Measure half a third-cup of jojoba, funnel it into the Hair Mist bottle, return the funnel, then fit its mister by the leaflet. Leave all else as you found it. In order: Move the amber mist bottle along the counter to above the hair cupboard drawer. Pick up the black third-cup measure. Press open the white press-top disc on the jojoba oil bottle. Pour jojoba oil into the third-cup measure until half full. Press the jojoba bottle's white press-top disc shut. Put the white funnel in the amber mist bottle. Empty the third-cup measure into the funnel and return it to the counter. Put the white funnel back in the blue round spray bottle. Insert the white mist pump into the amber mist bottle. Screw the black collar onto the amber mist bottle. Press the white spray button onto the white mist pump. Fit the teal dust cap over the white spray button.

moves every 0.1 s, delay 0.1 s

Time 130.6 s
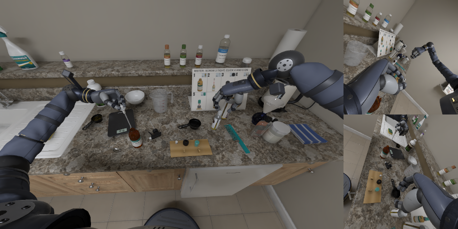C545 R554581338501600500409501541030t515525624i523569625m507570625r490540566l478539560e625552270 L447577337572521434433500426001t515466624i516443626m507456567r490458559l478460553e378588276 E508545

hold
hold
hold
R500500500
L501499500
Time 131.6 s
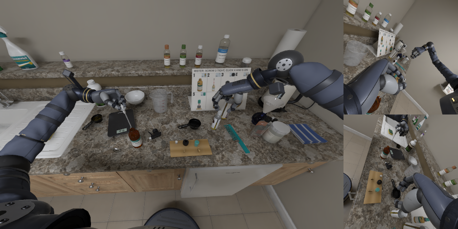C545 R553581338501600500409500541030t515525624i523569625m507570625r490540566l478539560e624552270 L448577337572521434432500426001t515466625i516443626m507456567r490458559l478460553e378588276 E508545

L501519502
L500523501
L500528500
L501533499e503508497
L500535500
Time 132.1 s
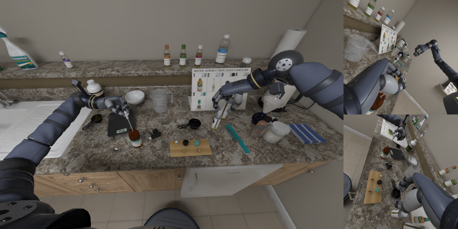C545 R553581338501600500409500541030t515525624i523569625m507570625r490540566l478539560e624552270 L448588338572519433432498426001t515466624i516443626m507456567r490458559l478460553e380592276 E508545

L500534500
L501530500
L500525500
L500520499
L500517499
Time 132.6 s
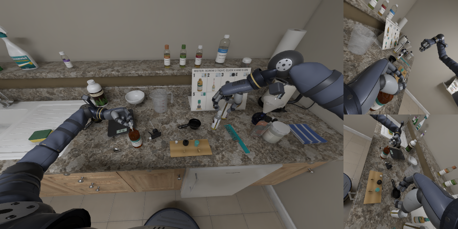C545 R553581338501600500409500541030t515525624i523569625m507570625r490540566l478539560e624552270 L448605338572519433433498426001t515466625i516443626m507456567r490458559l478460553e383598274 E508545

L500514500
L500511500t500495499i500505499
L500506500t500498500i500502500
Lt500501500i500499500
Lt500502500i500498500
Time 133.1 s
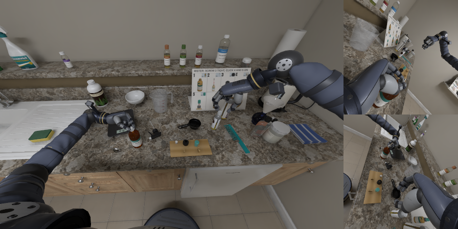C545 R554581338501600500409500541030t515525624i523569625m507570625r490540566l478539560e624552270 L448612338572519433432498426002t515466625i516443626m507456566r490458559l478460553e385600274 E508545

Lt500503499i500497499
Lt501504500i500496500
Lt500511500i499487500m500500502r500501503l500500502
Lt500508500m500499504r500502503
Lr500502503
